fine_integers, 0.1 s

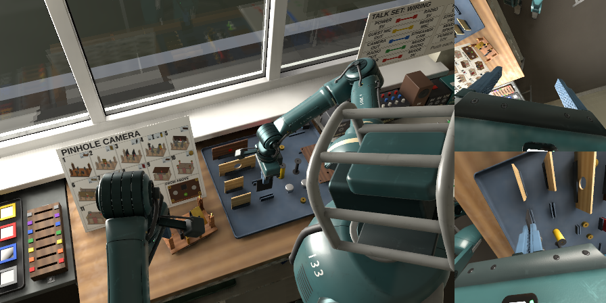R 295 -389 127, 1 1 -100, 53 -85 0, 3. L 390 146 567, 0 0 -100, 0 100 0, 110. Base. Camera 171 393 1226, 19 -60 -77, -96 -28 -2
29460,-38940,12737,-30183,-8598,-129,293,39010,14646,56658,-22,31406,-12,11000,0,0,0

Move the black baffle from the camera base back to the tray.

28570,-39671,9959,-29920,-9476,-131,0,39032,14651,56623,-19,31406,-10,11000,21,3,2
